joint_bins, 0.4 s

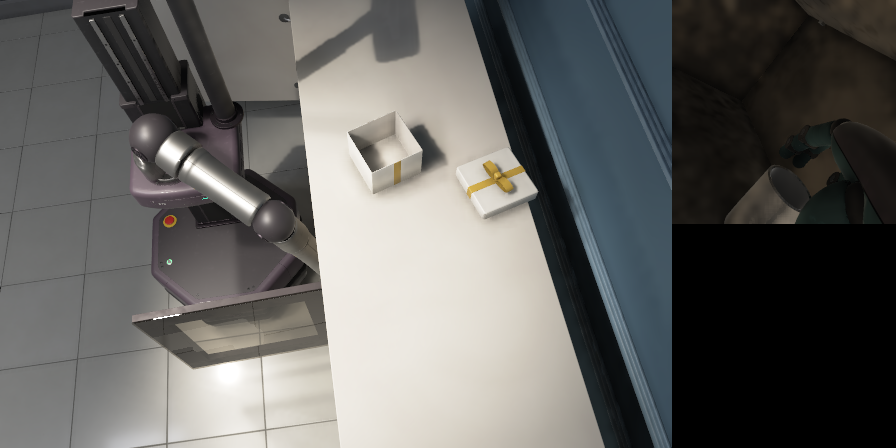R joints -49 105 13 63 -10 -52 -12, 359 539 54, 24 42 -87, 43 76 48, 87, tips 15 -4 124, 24 98 125, 6 98 125, -10 41 66, -21 39 59. Torso joints 483. Camera 927 432 1706, -46 -2 -89, 12 99 -9

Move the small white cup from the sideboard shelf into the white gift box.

128 128 128 127 128 131 128 210 128 133 128 128 124 128 128 124 128 128 128 128 128 128 128 128
